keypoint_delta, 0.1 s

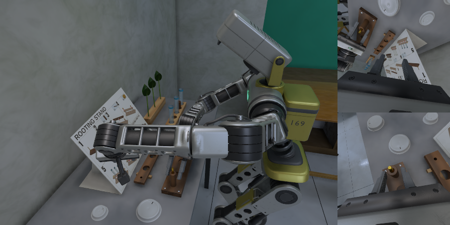R -9 649 607, -30 76 -58, -89 0 46, 39. L -164 479 523, -6 82 57, -99 0 -10, 48. Base. Camera 722, -2 52 86, 100 4 0

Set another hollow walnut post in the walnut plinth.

R513475528494500501496500504 L500500500 B500500500
